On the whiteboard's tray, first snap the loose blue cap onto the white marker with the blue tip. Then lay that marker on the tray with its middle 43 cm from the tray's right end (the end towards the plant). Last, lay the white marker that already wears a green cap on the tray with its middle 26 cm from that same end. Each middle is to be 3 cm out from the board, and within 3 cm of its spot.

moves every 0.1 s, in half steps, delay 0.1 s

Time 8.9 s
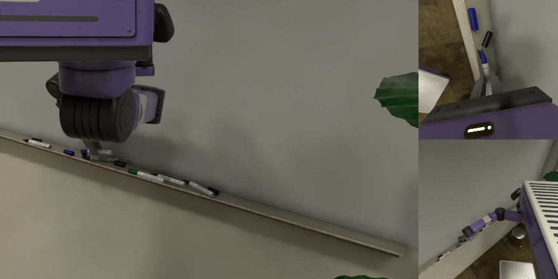C520 R410657653537589528538458582014e452592586

R476518511503500486500
R488514506
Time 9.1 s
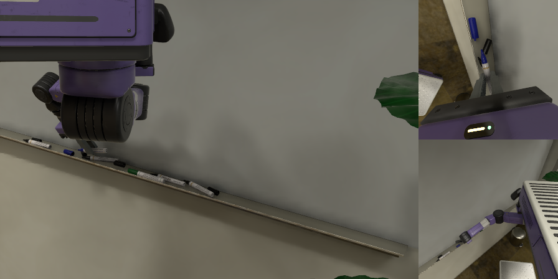C520 R406659655543585530535454581014e445592586

R496504500
hold
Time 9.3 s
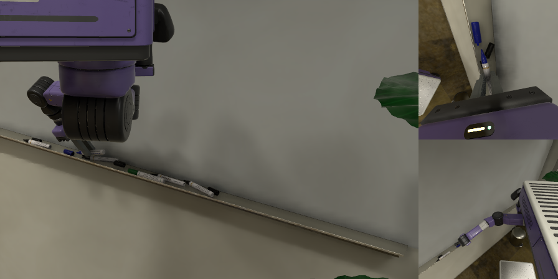C520 R405660656544584530535453581014e444593586

R500498498500500500500
hold
